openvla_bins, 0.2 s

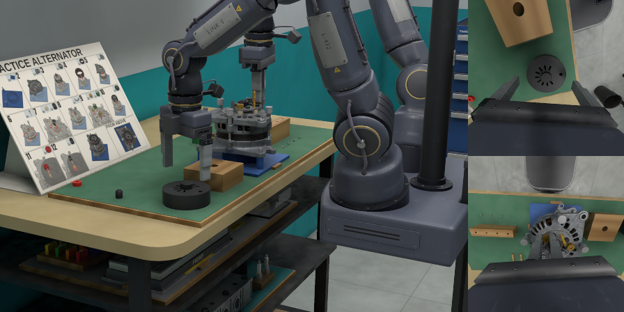R 57 -140 1826, 0 96 28, -33 27 -90, 15. L -96 23 1563, -1 96 28, 67 22 -71, 110. Base. Camera 547, 1 -96 -28

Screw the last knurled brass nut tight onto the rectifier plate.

128 129 129 127 208 151 0 128 128 128 128 128 128 254 128 128 128
